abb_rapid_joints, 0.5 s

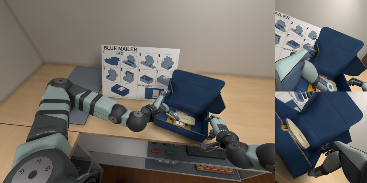R joints 94 50 77 128 42 50 -48, 500 -116 890, 31 9 -95, 91 26 32, 65, tips 12 0 105, 18 77 105, 4 78 106, -11 77 102. L joints 84 52 75 138 -10 66 -19, 483 48 983, 49 -80 -35, -85 -52 1, 81, tips 13 31 88, 17 -112 88, 3 -110 91, -11 -111 88. Torso joints 681. Base. Head 28 47. Camera 121 37 1414, 60 32 -73, 47 -88 0
T_ROB_R: MoveAbsJ [94.2,49.8,76.6,128.1,42.5,50.2,-47.5], vmax, fine, tool0;
T_ROB_R: g_MoveTo 64.9;
T_ROB_R: Set_thumb [12.0,0.0,104.9];
T_ROB_R: Set_index [17.6,77.0,105.5];
T_ROB_R: Set_middle [3.7,78.1,105.5];
T_ROB_R: Set_ring [-10.7,77.3,101.9];
T_ROB_L: MoveAbsJ [83.5,52.4,75.0,138.1,-9.9,65.7,-18.9], vmax, fine, tool0;
T_ROB_L: g_MoveTo 80.6;
T_ROB_L: Set_thumb [13.1,30.8,88.4];
T_ROB_L: Set_index [17.3,-111.5,88.1];
T_ROB_L: Set_middle [3.4,-109.6,90.7];
T_ROB_L: Set_ring [-10.8,-110.8,87.6];
Set_torso [680.5];
Set_base [0.0,0.0,0.0];
Set_head [28.0,47.0];

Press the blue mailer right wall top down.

T_ROB_R: MoveAbsJ [93.6,49.2,76.0,126.7,43.0,48.6,-47.4], vmax, fine, tool0;
T_ROB_R: g_MoveTo 35.8;
T_ROB_R: Set_thumb [12.8,19.5,103.9];
T_ROB_R: Set_index [17.7,67.4,105.5];
T_ROB_R: Set_middle [3.8,72.1,105.5];
T_ROB_R: Set_ring [-10.7,78.0,101.9];
T_ROB_L: MoveAbsJ [89.8,73.8,72.4,136.5,-0.7,28.1,-18.5], vmax, fine, tool0;
T_ROB_L: Set_thumb [13.1,30.8,88.3];
T_ROB_L: Set_index [18.3,-106.5,92.1];
T_ROB_L: Set_middle [3.4,-110.6,90.7];
T_ROB_L: Set_ring [-10.7,-110.3,88.0];
Set_base [0.1,-0.1,0.0];
